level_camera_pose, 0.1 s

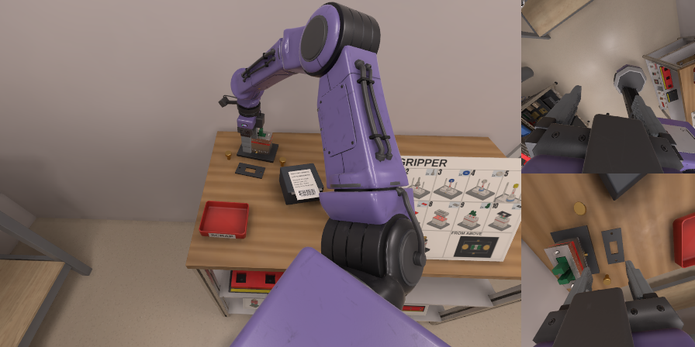R -35 540 604, 0 100 0, -26 0 -97, 62. L -544 161 -180, 0 100 0, 64 0 77, 94. Base. Head -50 49. Camera 670, 0 76 65, 100 0 0
R491635401500600500474500403062 L364540205500600500564500577094 B500500500 E500500

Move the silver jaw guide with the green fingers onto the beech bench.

R495630414500600500474500403062 E501500
